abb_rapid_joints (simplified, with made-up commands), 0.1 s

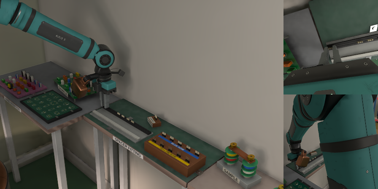R joints -25 16 107 0 57 157, 693 288 26, 0 -1 -100, 74 -67 0, 14. Base. Camera 959 -1019 764, -7 88 -46, 100 8 1
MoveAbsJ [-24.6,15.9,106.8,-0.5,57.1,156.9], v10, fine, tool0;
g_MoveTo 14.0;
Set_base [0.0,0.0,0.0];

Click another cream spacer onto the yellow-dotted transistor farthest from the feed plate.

MoveAbsJ [-24.5,15.8,106.7,-0.5,57.4,156.8], v10, fine, tool0;
g_MoveTo 8.0;
